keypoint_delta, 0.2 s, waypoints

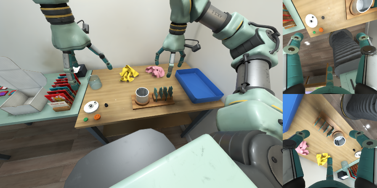R 135 260 417, 0 100 -1, -94 0 -35, 114, tips 0 -66 147, 56 32 147, -56 32 147. L -201 204 298, 0 100 0, 91 0 40, 142, tips 0 82 147, 71 -41 147, -71 -41 147. Camera 554, 0 74 67, 100 0 0

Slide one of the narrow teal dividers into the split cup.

R496540523477499486525500518t500511500i485491500m515491500 L500500500500500500500500500
